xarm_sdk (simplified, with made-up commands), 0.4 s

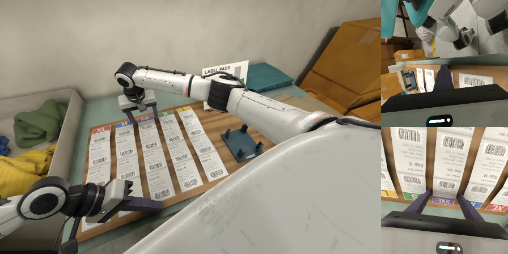R 627 -118 27, 18 -5 -98, 23 97 0, 88. L 270 -12 26, -31 -61 -73, 17 72 -67, 0. Camera 134 -43 504, 55 -36 -76, -55 -83 0
right.set_servo_cartesian([626.6, -118.2, 27.4, -179.9, 10.9, 166.8])
right.set_gripper_position(584)
left.set_servo_cartesian([270.1, -12.3, 26.0, -137.3, -6.8, 160.5])
left.set_gripper_position(0)

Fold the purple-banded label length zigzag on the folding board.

right.set_servo_cartesian([626.7, -118.2, 25.4, -179.9, 10.9, 166.8])
right.set_gripper_position(498)
left.set_servo_cartesian([271.5, -12.1, 24.1, -137.7, -6.9, 160.6])
